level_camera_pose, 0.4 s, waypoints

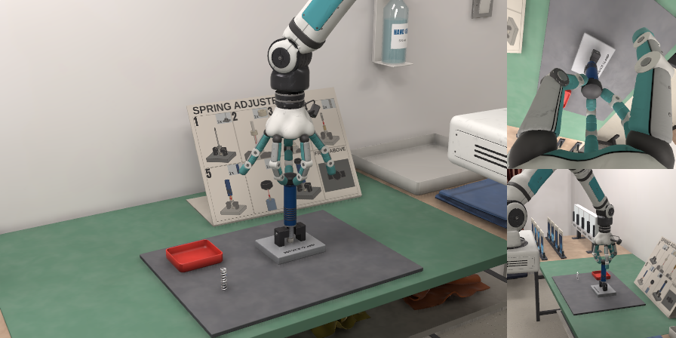R 67 476 1327, 0 100 0, 1 0 -100, 30, tips 0 -23 146, 90 -29 145, 13 19 147, -14 18 146, -97 -31 142. Camera 1417, -1 33 94, 100 2 0
R517619582500600500501500400030t500500500i500500500m500500500r500500500l500500500

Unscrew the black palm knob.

R517619582500600500571500429015t500510495i501500500m495491496r506494496l497499498
